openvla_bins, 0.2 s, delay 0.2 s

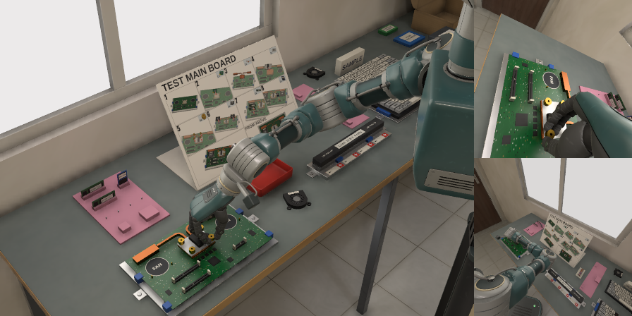R -60 182 1292, 8 77 64, -97 19 -12, 7, tips 16 35 124, 23 56 125, 6 57 124, -10 41 57, -21 41 52. Base. Camera 1802, 0 -78 -63

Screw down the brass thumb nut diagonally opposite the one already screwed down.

128 124 124 128 84 91 26 128 126 128 128 130 128 128 130 127 128 128 128 128 128 128 128 128 128
